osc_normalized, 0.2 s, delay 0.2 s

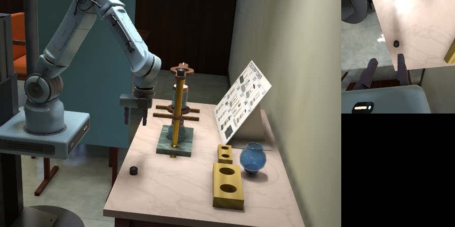R 480 -214 171, 1 0 -100, 100 8 1, 48. Camera 671 -1548 702, -7 94 -35, 99 10 7

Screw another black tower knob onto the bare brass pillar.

[0.012, -0.086, -0.218, -0.008, -0.010, 0.279, -0.32]
